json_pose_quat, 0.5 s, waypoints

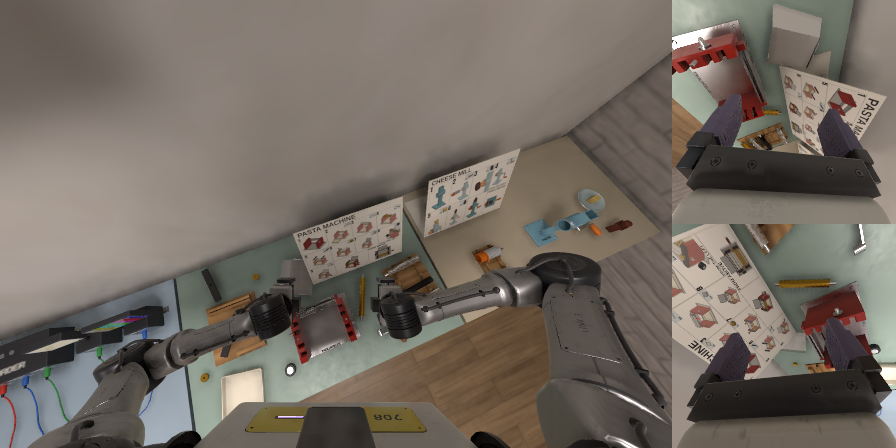R 253 -139 1183, 26 1 -97, -97 0 -26, 94. L 252 141 1183, 26 0 -97, 97 0 26, 94. Base. Head 0 69. Camera 216 0 1874, 36 0 -93, 0 -100 0
{"right": {"position": [0.253, -0.139, 1.183], "rotation": [0.095, -0.702, 0.700, -0.091], "gripper": 0.094}, "left": {"position": [0.252, 0.141, 1.183], "rotation": [0.093, 0.701, 0.701, 0.091], "gripper": 0.094}, "base": [0.000, 0.000, 0.000], "head": [0.002, 1.200]}

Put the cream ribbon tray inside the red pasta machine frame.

{"right": {"position": [0.252, -0.139, 1.183], "rotation": [0.095, -0.701, 0.701, -0.091]}, "left": {"position": [0.251, 0.140, 1.183]}, "base": [0.006, -0.015, 0.226], "head": [0.005, 1.200]}
